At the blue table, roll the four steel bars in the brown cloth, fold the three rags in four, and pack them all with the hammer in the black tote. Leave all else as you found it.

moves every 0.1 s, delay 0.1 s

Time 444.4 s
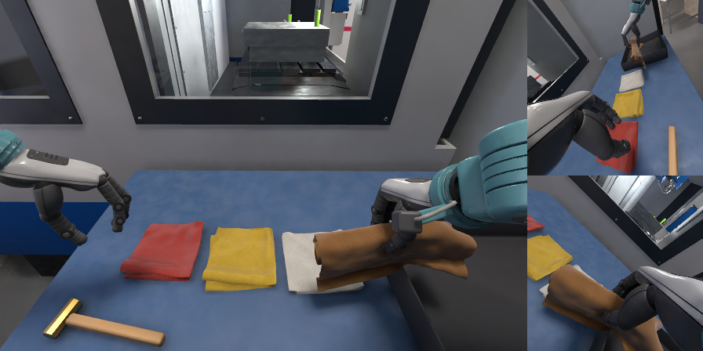C535 R554574313499600500501500600012t514532625i522559625m504559625e625528262 L439569313510598485418500443033t515477624i521430626m504429625e372542254 E500536

R545497505e521513462
R545497504e519512462
R546498504i497481492
R546498503
R546497503
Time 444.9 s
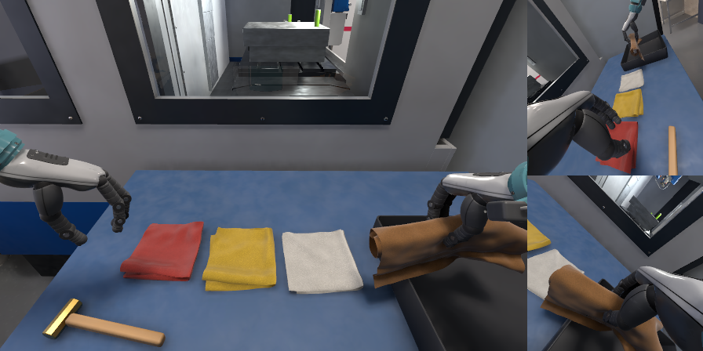C535 R579574316499600500501500600012t513532625i520559625m504558625e635536242 L439569313510598485418500443033t515477624i521430626m504429625e372542254 E500536

R545498503
R544499503
R543500502
R541501502
R539503501
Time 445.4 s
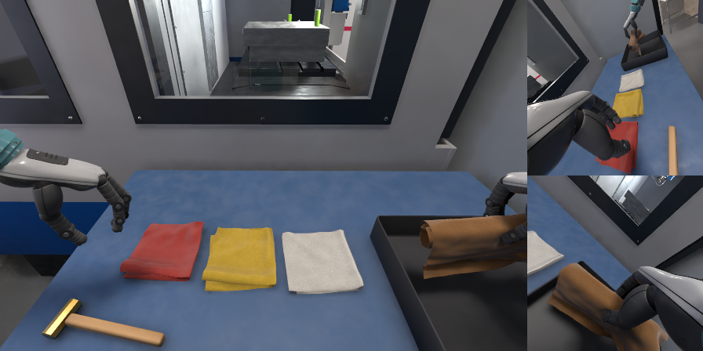C535 R602575317499600500501500600012t515531625i518559625m504557625e637540229 L439569313510598485418500443033t515477624i521430626m504429625e372542254 E500536

R537504501
R535506500501500499500
R532508500
R527511499
R521512499
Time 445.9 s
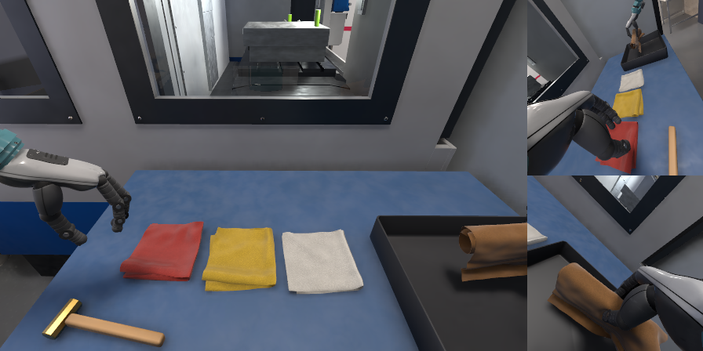C535 R621580318500600500501500600012t515531625i518559625m504557625e637542223 L439569313510598485418500443033t515477624i521430626m504429625e372542254 E500536

R515515498
R511516497
R506518496
R502517495e500506494 Le500500499
R500516492
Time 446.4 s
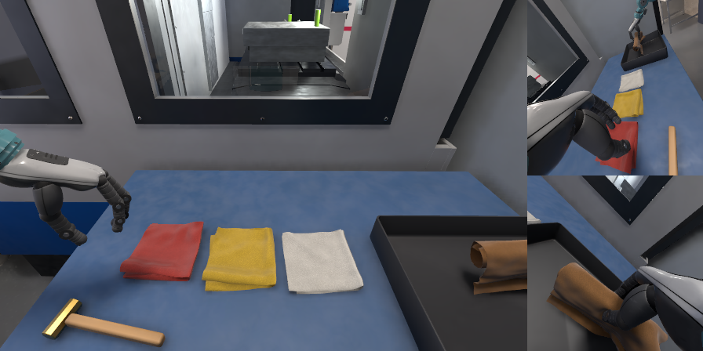C535 R628590316500600500501500600011t515531625i518559625m504557625e637544220 L439569313510598485418499443033t515477624i521430626m504429625e372542254 E500536

R500512490
R500511488
R500509488
R500507487
R499507486
